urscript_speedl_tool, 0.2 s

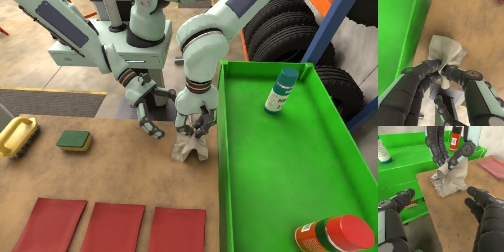R -73 486 398, 70 56 -44, -53 0 -85, 120, tips 0 -73 177, 15 70 178, -15 70 178. L 8 462 329, -5 100 -2, -92 -6 -39, 0, tips 0 11 178, 15 -7 179, -15 -7 179. Camera 1345, -2 80 60, 100 2 0

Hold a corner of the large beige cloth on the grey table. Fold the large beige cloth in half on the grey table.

speedl(in_tool([0.029, -0.030, 0.076, 0.00, 0.00, 0.00]), a=5) # right
rq_move(54) # right
set_thumb([0.000, 0.000, 0.000]) # right
set_index([0.000, 0.000, 0.000]) # right
set_middle([0.000, 0.000, 0.000]) # right
speedl(in_tool([0.003, -0.002, 0.000, -0.41, 0.00, 0.12]), a=5) # left
rq_move(255) # left
set_thumb([0.000, 0.000, 0.000]) # left
set_index([0.000, 0.000, 0.000]) # left
set_middle([0.000, 0.000, 0.000]) # left
